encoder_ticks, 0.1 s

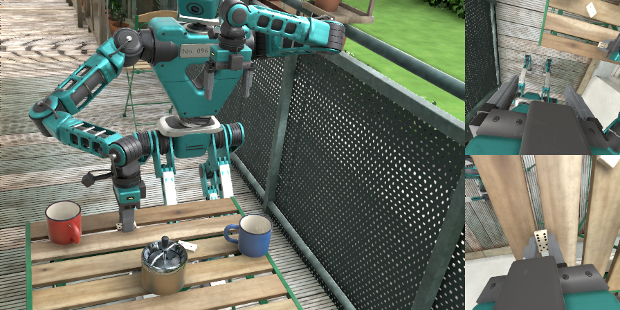R joints 44 52 -48 97 64 -95 -57, 453 -309 714, 1 0 -100, 100 0 1, 23. L joints 110 11 -78 97 -68 103 -89, 346 -22 1004, 0 0 -100, 0 -100 0, 94. Torso joints 68. Camera 1473 -508 1506, -79 37 -49, 37 92 9
2546,2641,1504,3154,2776,965,1404,23,3294,2170,1165,3156,1270,3216,1038,94,68

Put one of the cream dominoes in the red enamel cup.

2550,2643,1507,3158,2780,957,1406,16,3294,2171,1165,3157,1270,3216,1038,94,68
